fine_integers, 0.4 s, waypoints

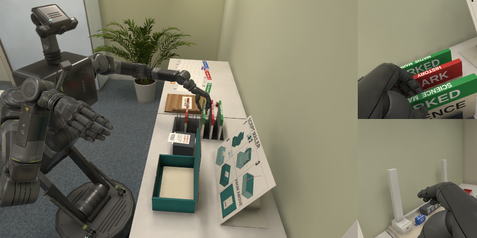R 461 -268 490, 75 33 -57, 62 -66 43, 96, tips 15 -12 123, 21 106 124, 4 106 125, -13 107 122, -28 104 102. L 552 463 143, 27 -27 -93, -92 -35 -16, 18, tips 15 -31 124, 21 -64 125, 4 -64 125, -13 -64 122, -28 -67 109. Base. Camera 827 -668 877, -29 76 -58, 92 38 4
46098,-26751,48966,24107,12709,14295,9600,1495,-1202,12307,2110,10566,12424,395,10635,12532,-1255,10670,12162,-2814,10438,10222,55169,46321,14256,24596,-17494,5840,1817,1497,-3088,12412,2113,-6428,12510,422,-6383,12543,-1291,-6421,12185,-2757,-6686,10919,0,0,0

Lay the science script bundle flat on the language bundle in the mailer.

46077,-26762,48887,24154,12706,14270,9600,1492,-1200,12307,2112,10562,12425,393,10631,12533,-1256,10666,12164,-2814,10434,10224,55102,46231,14224,24597,-17489,5841,682,1503,-3688,12459,2113,-5881,12515,423,-5662,12534,-1296,-5537,12199,-2762,-5955,10921,17,46,-1
